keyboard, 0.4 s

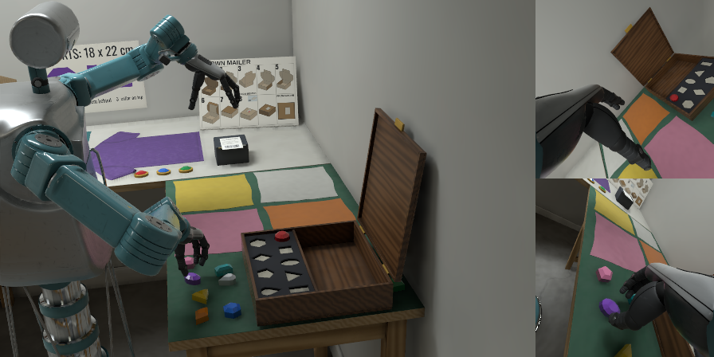R -234 849 1378, 0 100 0, 47 0 88, 42, tips 15 18 124, 21 75 125, 4 76 126. L -169 504 1626, 0 100 0, -100 0 0, 96, tips 15 12 123, 21 -106 124, 4 -106 125. Base. Camera 899, -2 41 91, 100 5 0

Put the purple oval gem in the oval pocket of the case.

R> a1 f5 x1
